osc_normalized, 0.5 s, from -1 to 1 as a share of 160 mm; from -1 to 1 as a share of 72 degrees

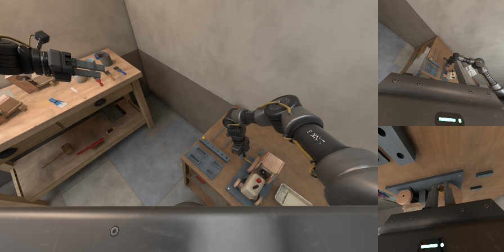R 442 -320 850, -34 -36 -87, 72 -69 0, 14. L 557 316 1334, 44 -75 -50, -43 -66 61, 70. Base. Head 0 55. Camera 122 0 1622, 57 0 -82, 0 -100 0

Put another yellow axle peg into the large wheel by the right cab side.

[-0.047, -0.047, -0.002, -0.007, 0.007, 0.000, 0.86, 0.000, 0.000, 0.000, 0.000, 0.000, 0.000, -0.27, 0.000, 0.000, 0.000, 0.000, 0.000]
